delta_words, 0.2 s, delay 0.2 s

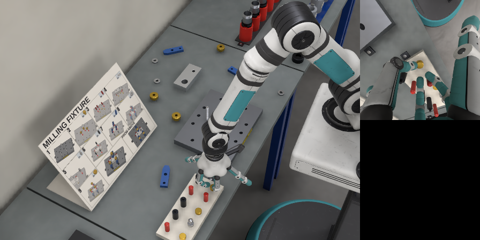R 76 1430 955, 0 100 0, -44 0 -90, 26, tips 0 -23 145, 111 -36 131, 12 17 145, -12 17 145, -111 -36 131. Base. Camera 1497, -2 76 65, 100 2 0

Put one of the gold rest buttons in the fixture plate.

R down 8 tipaway 0 open 7t500499501i502499498m502503502r498503502l498499498
